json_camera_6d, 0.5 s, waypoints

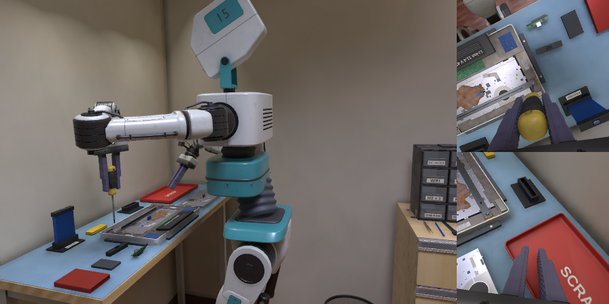R -275 165 1583, -51 83 -21, -53 -11 84, 16. L -400 119 1120, 3 99 14, -58 13 -80, 33. Base. Camera 449, -2 -99 -14
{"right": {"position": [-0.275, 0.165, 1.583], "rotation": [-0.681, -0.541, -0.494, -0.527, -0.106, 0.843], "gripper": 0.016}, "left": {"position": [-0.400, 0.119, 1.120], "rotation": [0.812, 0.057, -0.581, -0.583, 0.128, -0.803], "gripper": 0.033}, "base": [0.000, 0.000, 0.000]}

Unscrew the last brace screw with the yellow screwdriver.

{"right": {"position": [-0.275, 0.165, 1.584], "rotation": [-0.681, -0.540, -0.494, -0.527, -0.106, 0.843], "gripper": 0.016}, "left": {"position": [-0.400, 0.132, 1.121], "rotation": [0.804, 0.060, -0.591, -0.594, 0.127, -0.794], "gripper": 0.023}, "base": [0.000, 0.000, 0.000]}
